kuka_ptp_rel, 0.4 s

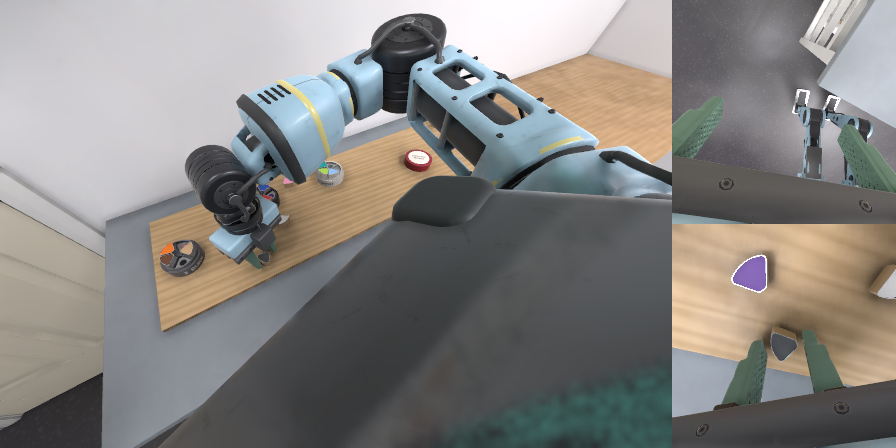R joints 127 30 -106 113 -89 76 -110, 442 -105 837, -1 0 -100, 21 -98 0, 35. L joints 6 114 39 132 115 -85 53, 360 318 998, -1 0 -100, 0 -100 0, 110. Torso joints 361. Base. Head -46 54. Camera 181 -52 1252, 41 -42 -81, -72 -70 0

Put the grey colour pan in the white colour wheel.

R: PTP_REL {A1 -0.06, A2 -0.01, A3 -0.05, A4 -0.02, A5 -0.07, A6 -0.04, A7 0.02}
R: GRIP(20.0)
